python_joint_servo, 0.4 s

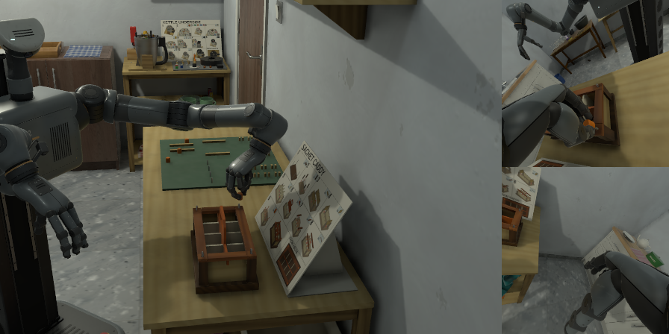R joints 26 65 5 124 63 -98 35, 535 -336 273, 0 0 -100, 100 0 0, 96, tips 17 -13 122, 29 106 123, 6 107 125, -18 107 121. L joints 66 49 -38 62 107 -105 -83, 624 250 153, 0 0 -100, 38 93 0, 9, tips 17 -31 123, 24 -58 124, 6 -56 125, -14 -43 56. Torso joints 535. Base. Camera 1363 -1011 879, -44 80 -40, 87 49 2
right.servo_j([0.452, 1.141, 0.082, 2.161, 1.094, -1.713, 0.617])
right.gripper.move(0.096)
right.move_thumb(0.017, -0.013, 0.122)
right.move_index(0.029, 0.106, 0.123)
right.move_middle(0.006, 0.107, 0.125)
right.move_ring(-0.018, 0.107, 0.121)
left.servo_j([1.149, 0.858, -0.662, 1.078, 1.869, -1.832, -1.452])
left.gripper.move(0.009)
left.move_thumb(0.017, -0.031, 0.123)
left.move_index(0.024, -0.058, 0.124)
left.move_middle(0.006, -0.056, 0.125)
left.move_ring(-0.014, -0.043, 0.056)
torso.move(0.535)
base.move(0.000, 0.000, 0.000)

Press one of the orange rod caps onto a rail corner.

left.servo_j([1.125, 0.869, -0.650, 1.100, 1.873, -1.811, -1.465])
left.gripper.move(0.000)
left.move_thumb(0.017, -0.044, 0.120)
left.move_index(0.025, -0.054, 0.123)
left.move_middle(0.006, -0.048, 0.121)
left.move_ring(-0.013, -0.043, 0.056)
